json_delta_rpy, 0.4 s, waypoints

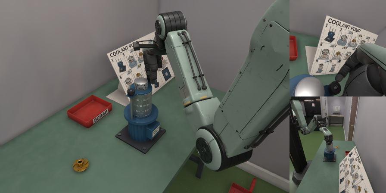R 519 -245 266, 0 0 -100, 80 -60 1, 20, tips 19 29 148, 20 84 150, 8 52 89, -13 48 80. Camera 85 327 678, 51 -63 -58, -77 -63 1

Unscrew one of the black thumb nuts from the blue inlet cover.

{"arm": {"position": {"x": 0.0, "y": 0.4, "z": -2.0}, "grip": 0.10, "thumb": {"thumb_x": 0.1, "thumb_y": 5.6, "thumb_z": 0.0}, "index": {"index_x": 0.1, "index_y": -7.2, "index_z": 0.0}, "middle": {"middle_x": -0.1, "middle_y": 0.1, "middle_z": 0.0}, "ring": {"ring_x": 0.0, "ring_y": 0.0, "ring_z": 0.1}}}
